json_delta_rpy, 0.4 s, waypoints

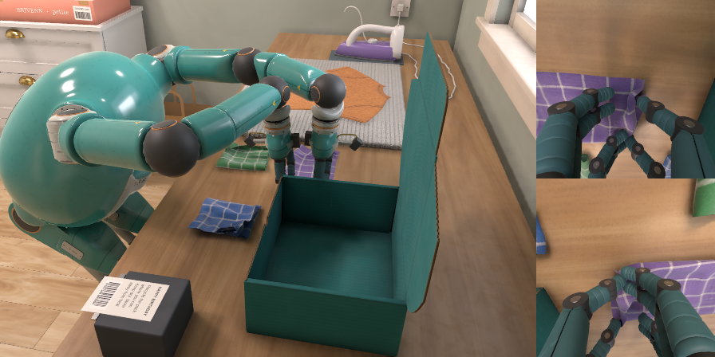R 541 -83 781, 12 6 -99, -1 100 6, 0, tips 0 -8 145, 12 2 146, -12 4 147. L 622 -80 791, -3 5 -100, 0 -100 -5, 28, tips 0 23 146, 12 -22 146, -12 -21 147. Base. Camera 711 -1018 1382, -19 83 -53, 98 22 0

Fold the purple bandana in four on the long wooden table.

{"right": {"position": {"x": -0.4, "y": -0.1, "z": -0.4}, "rotation": {"roll": 0.0, "pitch": -3.3, "yaw": 0.0}, "thumb": {"thumb_x": 0.0, "thumb_y": 30.7, "thumb_z": -19.8}, "index": {"index_x": 0.0, "index_y": -23.2, "index_z": -13.7}, "middle": {"middle_x": 0.0, "middle_y": -25.0, "middle_z": -14.5}}, "left": {"position": {"x": -6.5, "y": -0.3, "z": -7.6}, "rotation": {"roll": 0.0, "pitch": 0.1, "yaw": 0.0}, "thumb": {"thumb_x": 0.0, "thumb_y": -0.2, "thumb_z": -0.1}, "index": {"index_x": 0.0, "index_y": 0.4, "index_z": -0.1}, "middle": {"middle_x": 0.0, "middle_y": -0.4, "middle_z": 0.1}}, "base": {"forward": -0.1, "left": -0.1, "turn_left": 0.0}}
